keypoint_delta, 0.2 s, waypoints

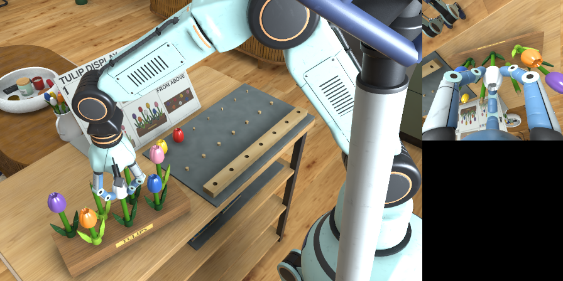R -203 648 543, 0 100 0, -99 0 15, 28, tips 0 -21 146, 19 12 146, -19 11 146. Base. Camera 833, 0 68 73, 100 0 0

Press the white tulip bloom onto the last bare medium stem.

R501511500486499502515499498t500513494i483489490m517490490 B500500500
